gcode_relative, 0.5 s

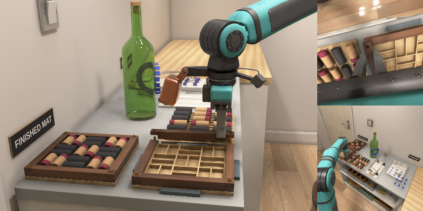R 533 578 58, -1 0 -100, -21 98 0, 17. Camera 338 1398 405, 38 -87 -32, -92 -39 -3

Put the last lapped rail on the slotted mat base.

G91 G1 X-0.4 Y-2.6 Z-7.0 A-0.3 B0.4 C-0.3 S0.0
